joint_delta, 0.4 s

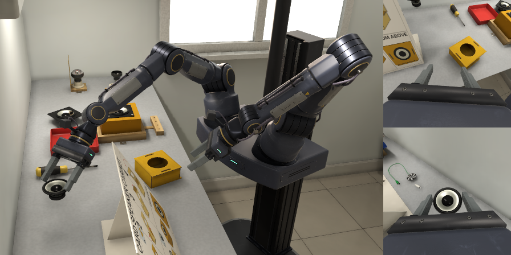R joints -24 69 -27 49 44 21 134, 797 5 127, 72 34 -61, 44 -90 0, 74. L joints 53 16 57 137 -27 2 157, 409 123 135, 53 -49 -70, -68 -73 0, 70. Torso joints 513. Base. Camera 1112 1029 854, -53 -70 -47, -81 58 5

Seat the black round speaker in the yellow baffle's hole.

R502499502501501498497483 B500500500
